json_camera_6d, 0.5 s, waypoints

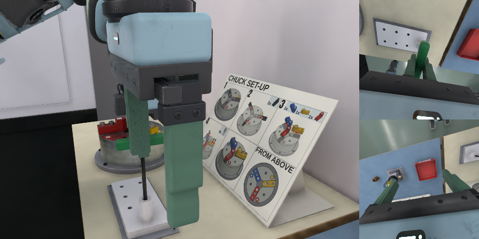R -20 41 242, 2 95 31, -36 -28 89, 110. L -75 58 564, 3 95 30, 35 28 -90, 17. Base. Camera 413, -2 -95 -31
{"right": {"position": [-0.020, 0.041, 0.242], "rotation": [-0.933, 0.131, -0.336, -0.360, -0.281, 0.890], "gripper": 0.110}, "left": {"position": [-0.075, 0.058, 0.564], "rotation": [0.936, -0.132, 0.325, 0.350, 0.276, -0.895], "gripper": 0.017}, "base": [0.000, 0.000, 0.000]}

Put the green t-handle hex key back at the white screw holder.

{"right": {"position": [-0.020, 0.041, 0.242], "rotation": [-0.933, 0.131, -0.336, -0.360, -0.281, 0.890], "gripper": 0.110}, "left": {"position": [-0.074, 0.076, 0.570], "rotation": [0.937, -0.133, 0.324, 0.349, 0.277, -0.895], "gripper": 0.000}, "base": [0.000, 0.000, 0.000]}
